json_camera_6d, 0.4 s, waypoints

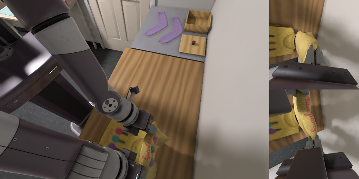R 18 258 387, 49 54 69, 80 4 -60, 9. L 59 146 444, 59 55 59, 73 -4 -69, 10. Base. Camera 728, -7 -48 -87
{"right": {"position": [0.018, 0.258, 0.387], "rotation": [0.348, -0.842, 0.413, 0.800, 0.038, -0.598], "gripper": 0.009}, "left": {"position": [0.059, 0.146, 0.444], "rotation": [0.353, -0.836, 0.419, 0.727, -0.037, -0.686], "gripper": 0.010}, "base": [0.000, 0.000, 0.000]}

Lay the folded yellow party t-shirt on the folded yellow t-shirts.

{"right": {"position": [0.016, 0.262, 0.386], "rotation": [0.348, -0.844, 0.409, 0.802, 0.041, -0.596], "gripper": 0.006}, "left": {"position": [0.057, 0.150, 0.442], "rotation": [0.353, -0.838, 0.416, 0.725, -0.037, -0.688], "gripper": 0.006}, "base": [0.000, 0.001, 0.000]}
